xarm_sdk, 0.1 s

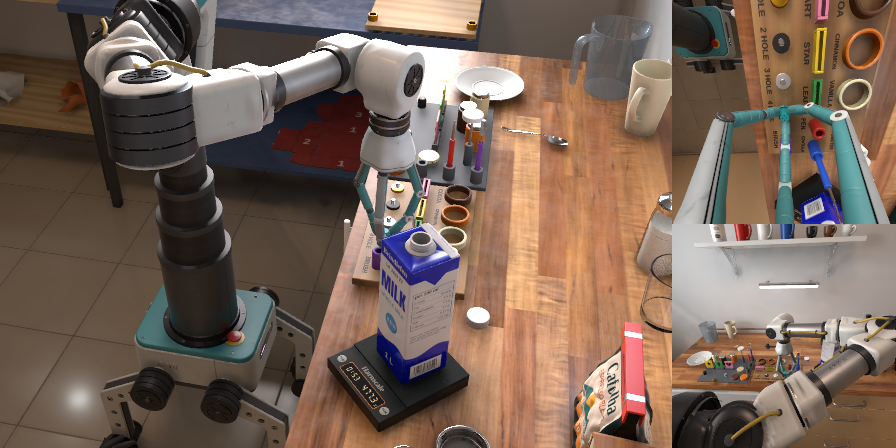R 455 -255 948, 0 0 -100, 84 -54 0, 12, tips 0 -12 199, 13 5 199, -9 8 199. Base. Camera 582 -1231 1770, -16 76 -63, 98 21 0
arm.set_servo_cartesian([454.8, -254.6, 948.4, -180.0, 0.0, 57.5])
arm.set_gripper_position(60)
arm.move_thumb(0.0, -12.1, 199.4)
arm.move_index(12.7, 4.7, 199.1)
arm.move_middle(-8.9, 8.1, 198.8)
base.move(0.0, 0.0, 0.0)

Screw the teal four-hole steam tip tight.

arm.set_servo_cartesian([455.5, -253.6, 949.2, -179.9, 0.0, 40.0])
arm.set_gripper_position(1)
arm.move_thumb(0.0, 6.7, 192.8)
arm.move_index(-8.1, -6.3, 190.3)
arm.move_middle(7.7, -8.1, 189.9)
